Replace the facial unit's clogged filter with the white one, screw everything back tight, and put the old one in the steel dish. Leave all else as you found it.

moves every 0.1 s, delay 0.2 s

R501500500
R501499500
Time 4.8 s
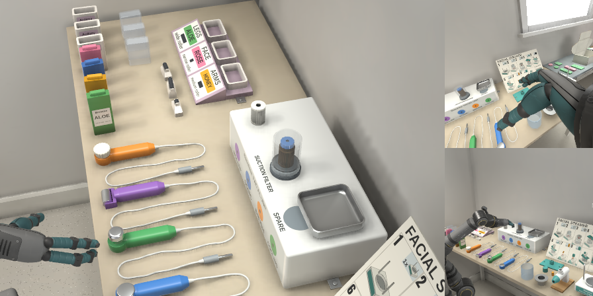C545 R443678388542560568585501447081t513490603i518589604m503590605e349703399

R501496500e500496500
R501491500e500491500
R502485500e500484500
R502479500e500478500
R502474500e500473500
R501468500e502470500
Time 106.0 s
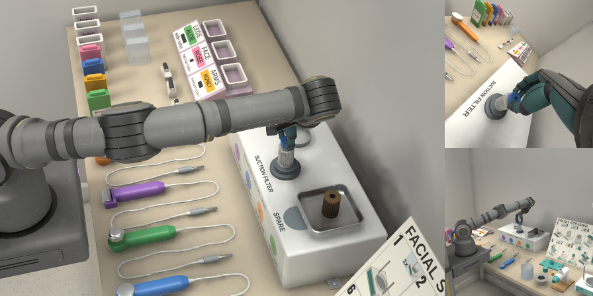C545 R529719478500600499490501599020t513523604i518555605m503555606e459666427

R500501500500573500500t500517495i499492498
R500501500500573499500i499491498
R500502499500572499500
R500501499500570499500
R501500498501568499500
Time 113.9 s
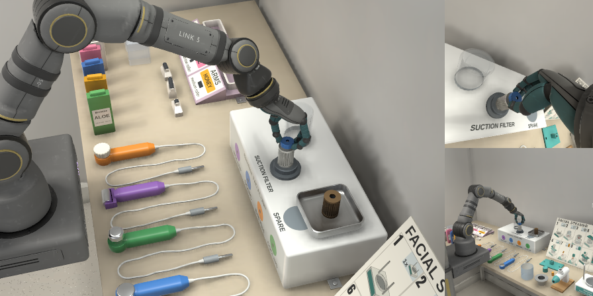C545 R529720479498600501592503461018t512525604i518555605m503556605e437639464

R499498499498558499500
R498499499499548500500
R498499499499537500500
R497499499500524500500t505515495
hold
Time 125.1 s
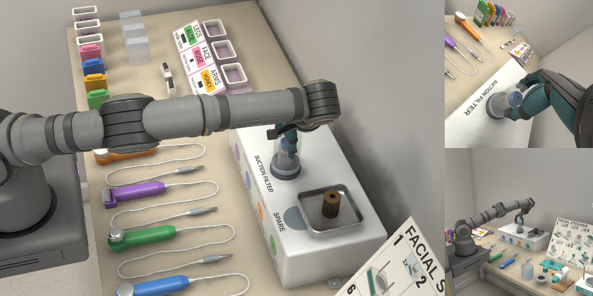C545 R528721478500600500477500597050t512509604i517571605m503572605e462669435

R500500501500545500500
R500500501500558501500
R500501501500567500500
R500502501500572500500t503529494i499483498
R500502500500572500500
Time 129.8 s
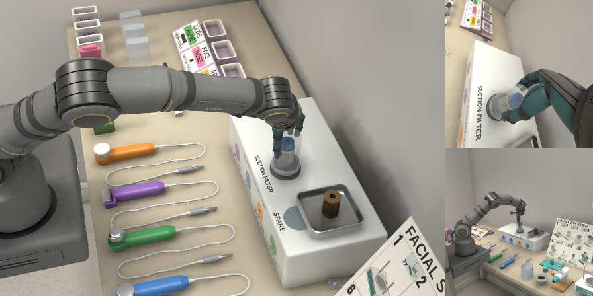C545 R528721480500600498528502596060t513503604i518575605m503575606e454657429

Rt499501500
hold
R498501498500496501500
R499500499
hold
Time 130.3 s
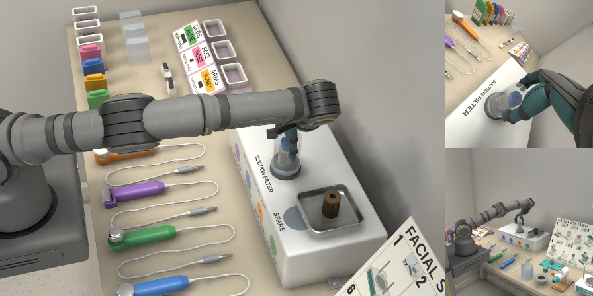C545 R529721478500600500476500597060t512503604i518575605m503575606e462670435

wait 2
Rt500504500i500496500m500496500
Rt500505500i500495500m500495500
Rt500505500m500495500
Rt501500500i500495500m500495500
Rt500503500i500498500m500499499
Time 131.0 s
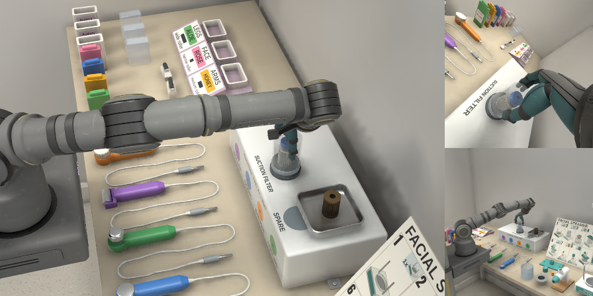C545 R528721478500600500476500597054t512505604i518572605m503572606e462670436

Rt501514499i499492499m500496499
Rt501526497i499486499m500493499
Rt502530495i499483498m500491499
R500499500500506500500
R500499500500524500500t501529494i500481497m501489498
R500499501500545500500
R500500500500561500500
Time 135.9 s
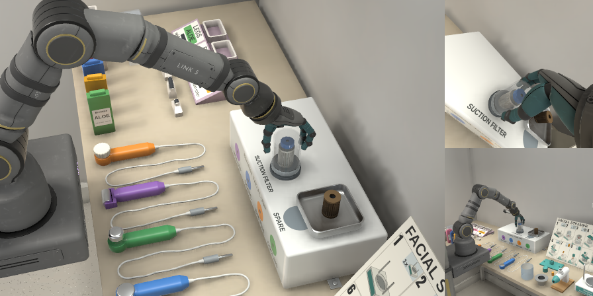C545 R528723479498600498594502534061t513503604i518576605m503576605e439637451

R503493497504423499500
R503494496505422500500
R502496496504423500500
R501499495503431501500
R500501496502451501500
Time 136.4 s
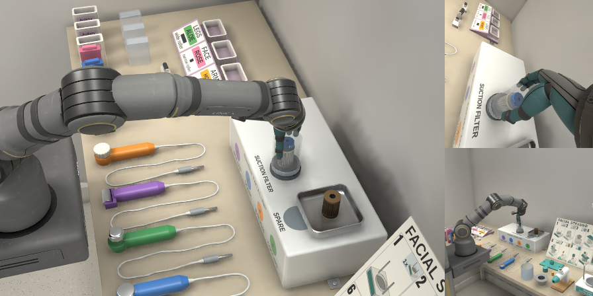C545 R528721479500600498528502596060t513503604i518575605m503575605e451652429

R498502497501472501500t499501500
R498502497
hold
hold
hold
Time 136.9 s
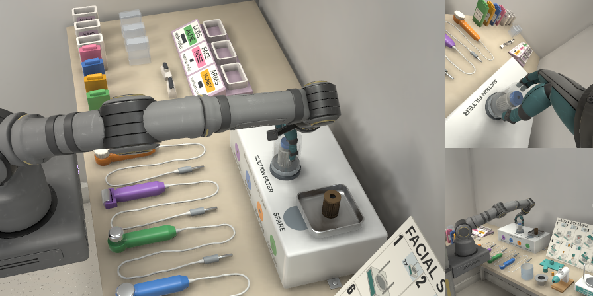C545 R528721478500600500476500597059t512503604i518575605m503575605e462670435

Rt500504500i500496500m500496500
Rt500505500i500494500m500495500
Rt500505500m500495500
Rt500505500i500499500m500499500
Rt501508500i500495500m500498499
Rt501518498i500488499m500494499
Rt502528495i500481498m500490498
hold
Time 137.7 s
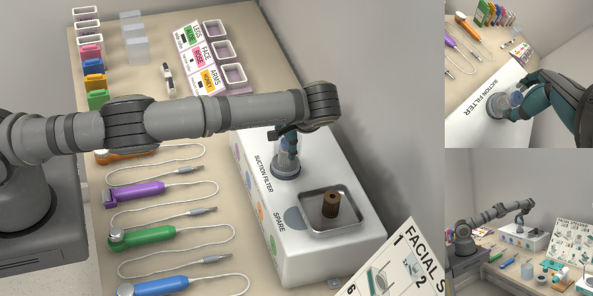C545 R528722478500600500476500597052t513508604i518571605m503572605e462670435

R500499500500506500500t502529494i499480497m500488498
R500499500500524500500
R500499501500545500500m501489498
R500499501500561500500
R500500500500569500500
R500500500500572500500
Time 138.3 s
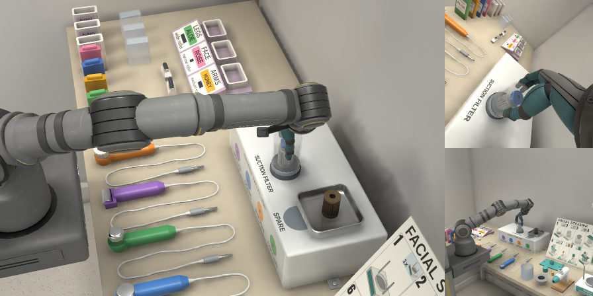C545 R529721478500600500500500600050t513508605i519570605m503570605e459665431

R500501500500572500500
R500501499500570500500
R500501499500567500500
R500501499500563500500
R500500499500561499500
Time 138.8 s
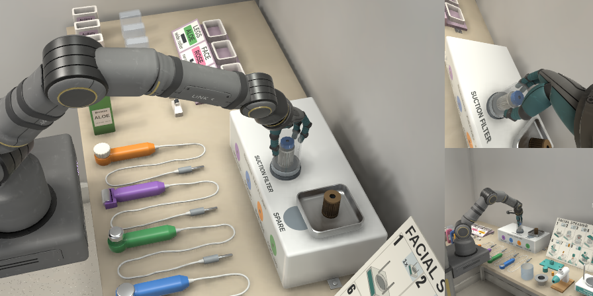C545 R528722479499600499579501562049t511508604i519570605m503571605e445643434

R501500499500561499500
R501500499499564499500
R501499499499568499500t504528494
R501499499498571499500
R501499499497570499500
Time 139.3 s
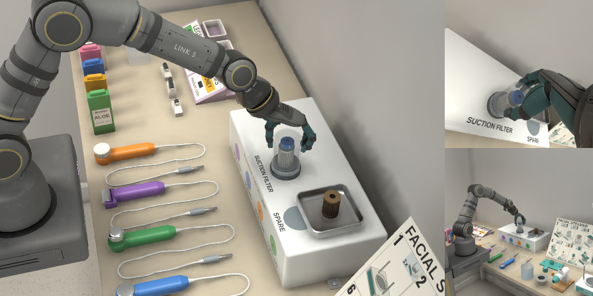C545 R529722479498600502598502478049t513509604i519571605m504571605e435639467

R500499500497563500500
R500499500498555500500
R499499499498546500500
R499500499499536500500
R498500499499523501500t508529494i497481497
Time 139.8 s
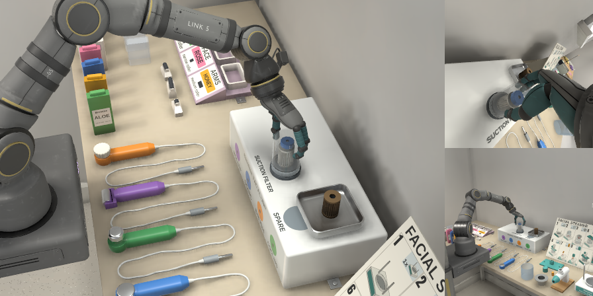C545 R529722479500600501553501415049t509509604i520570605m504571605e439653482

hold
Rt512529494
hold
Rt514529494
hold
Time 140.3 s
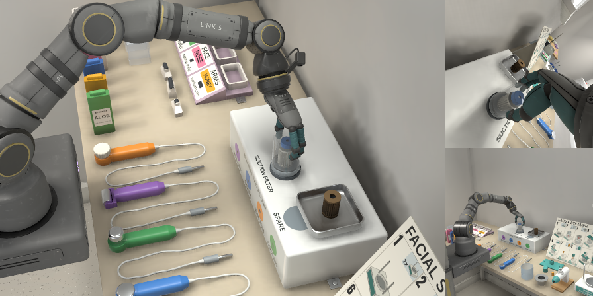C545 R529722479500600500536500407049t507509604i520570605m505571605e443658483

Rt508516499i497489499m499494500
R498499499500500500500t500502500i500499500m500499500
Rt500499500i500501500m500501500
R499499499500498500500t500499500i500502500m500502500
Rt500499500i500502500m500502500
R500500500500497501500t500498500i500502500m500503500
R500496500500496501500t502491500i499507500m500508500
R500486500500493500500t504487500i498512500m499513500
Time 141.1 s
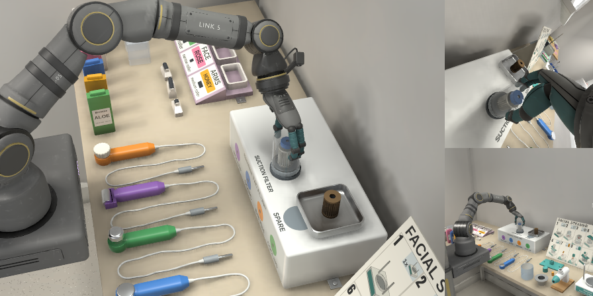C545 R529722478500600500537500407054t507506604i521572605m505573605e442657483

R499474499500490500500t505485499i498512500m499514500
R498462499501488498500i498511499
R490456496502490493500
R476457492506496484500
R460462488510504476500e434444478
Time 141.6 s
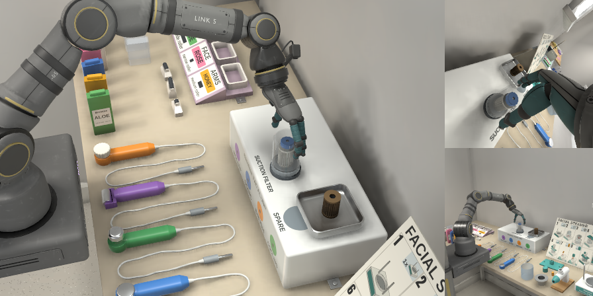C545 R529716479500600500545500411081t511491604i519587605m504588606e440653482

R446467485514510469500t501500500e423443467
R441472483515514467500e424449454
R442477484516514468500
R449483486514513472500
R460490489512510478500
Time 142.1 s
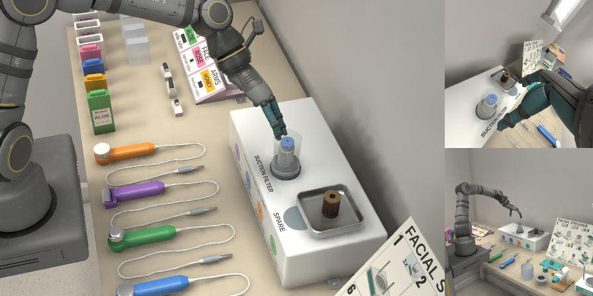C545 R516701475530595510542497409081t512490603i518588605m504589605e417634474

R472495492508508484500
R485498495505505490500
hold
hold
hold
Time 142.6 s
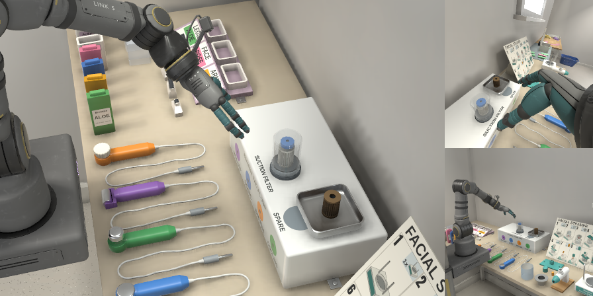C545 R502696471557580518530500404081t513489603i518588605m504589605e408625447

hold
hold
hold
hold
hold
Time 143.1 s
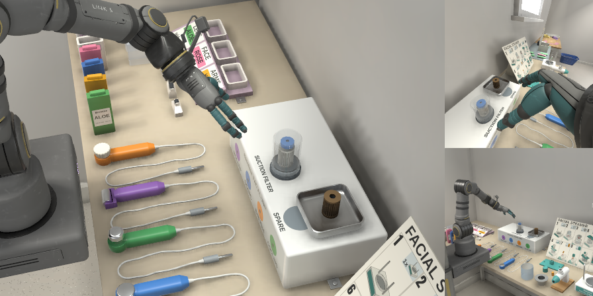C545 R502695471559579518529501404081t513490603i518588605m504589605e409625444

hold
hold
hold
hold
hold
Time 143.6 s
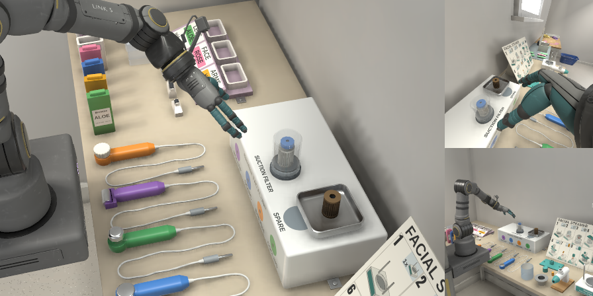C545 R502695471559579518529500404081t513490603i518588605m504589605e409625444

done
